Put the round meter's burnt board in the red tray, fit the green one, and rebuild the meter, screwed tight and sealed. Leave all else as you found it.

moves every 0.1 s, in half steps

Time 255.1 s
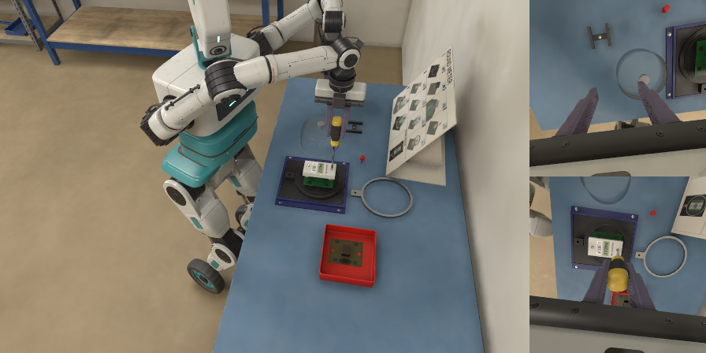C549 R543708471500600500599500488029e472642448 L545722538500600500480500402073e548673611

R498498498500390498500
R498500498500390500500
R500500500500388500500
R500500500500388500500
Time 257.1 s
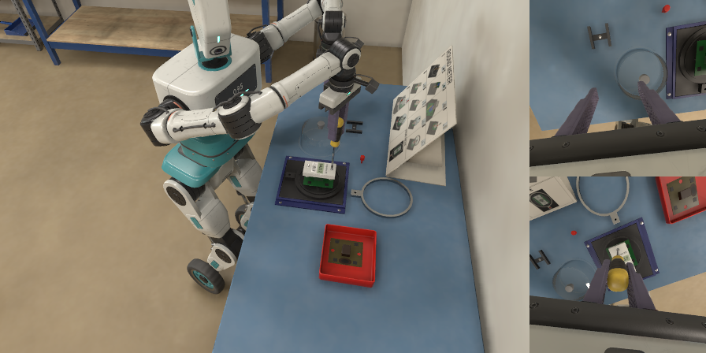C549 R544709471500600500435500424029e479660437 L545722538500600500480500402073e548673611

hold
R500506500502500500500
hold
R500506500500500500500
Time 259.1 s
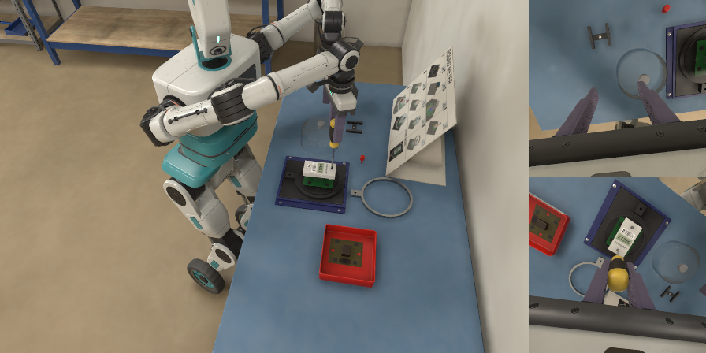C549 R543710470500600500490500599029e475651440 L545722538500600500480500402073e548673611

R500506502500598500500
R500506502500600500500
R502506502500600500500e492482514
R502506502500598500500
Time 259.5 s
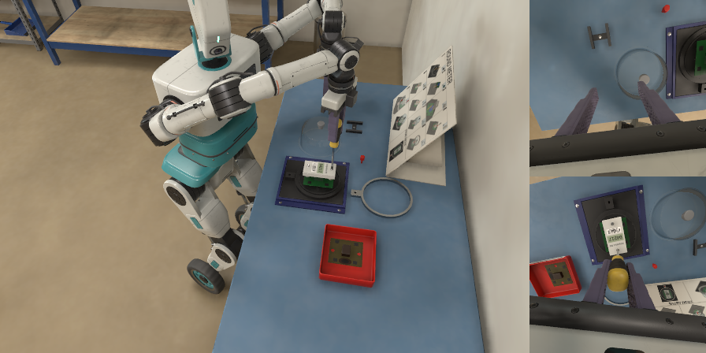C549 R543710471500600500559500581029e474648442 L545722538500600500480500402073e548673611

R502506502500598500500
R502504500500600500500
R502504500500600500500
R502504500500600500500
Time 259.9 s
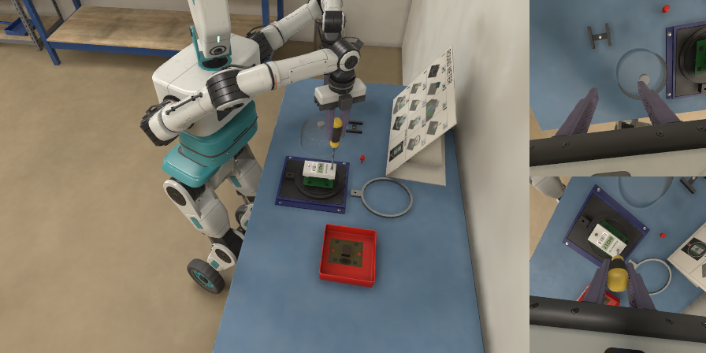C549 R543710471499600500598501520029e473645445 L545722538500600500480500402073e548673611

R500504500500600498500e490480520
R500504500500600500500
R502506500500600500500
R502504500500594500500
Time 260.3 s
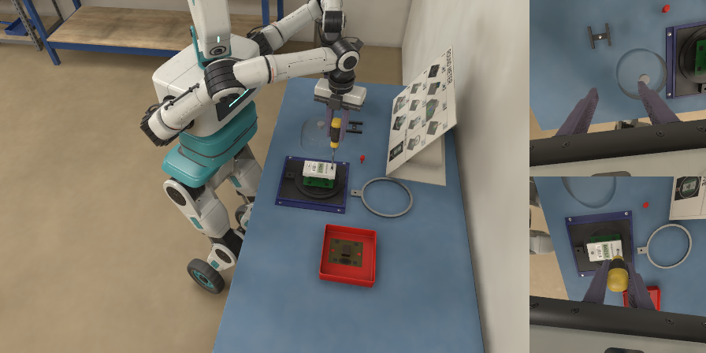C549 R543710471500600500586500449029e471641449 L545722538500600500480500402073e548673611

R502504500500560500500
hold
hold
R500504500500504500500
hold
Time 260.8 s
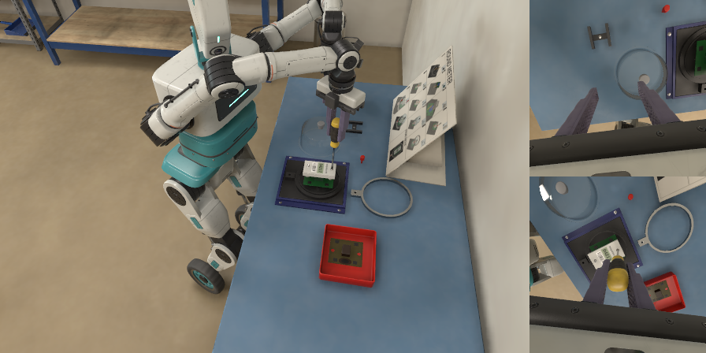C549 R543710471500600500571500429029e471640451 L545722538500600500480500402073e548673611

R500504500500502500500
R500502500500492500500
R500500500500482500500
R500494500500484500500
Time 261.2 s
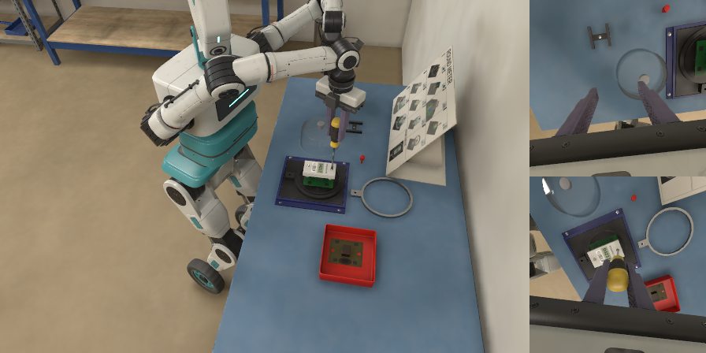C549 R543710471500600500576500435029e471641451 L545722538500600500480500402073e548673611

R500490500
hold
R500496500500494500500
R500498500500456500500
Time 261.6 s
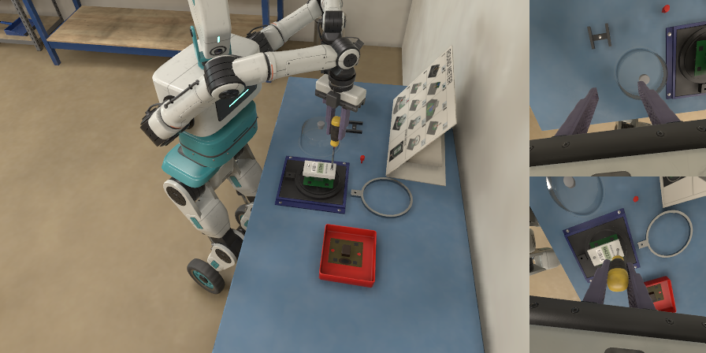C549 R543708471500600500581500442029e471641451 L545722538500600500480500402073e548673611

R500500500500418500500
R500502500500402500500
R500500500500400500500e504510482
R498500500500398500500
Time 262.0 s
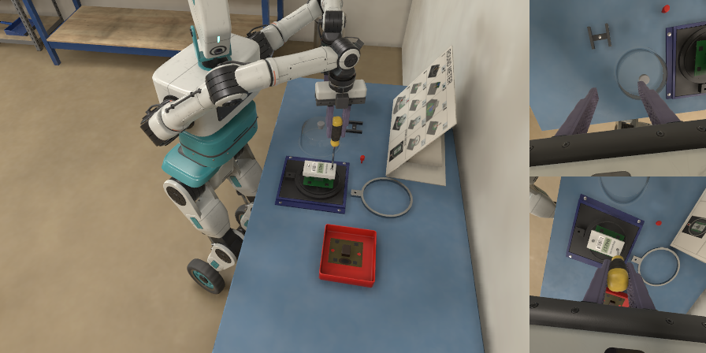C549 R543708471500600500599500512029e472643447 L545722538500600500480500402073e548673611

R498500500500398500500
R500500498500400500500
R500500498500406500500
R500508500500442500500
